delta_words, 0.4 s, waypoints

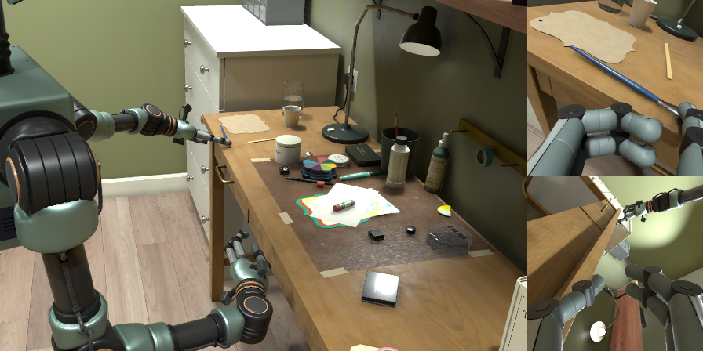R -7 738 1182, -5 -8 100, -77 -64 -9, 21, tips 0 -20 146, 12 18 146, -12 19 147. L -130 743 1793, 76 44 48, 61 -23 -76, 39, tips 0 77 144, 12 21 97, -12 21 97. Camera 741, 2 43 90, 100 -4 0

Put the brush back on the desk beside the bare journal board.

R right 0 open 39t500481500i500520500m500519500 L left 6 up 22 near 1 tipleft 1 close 4t500497501i500500499m500500500
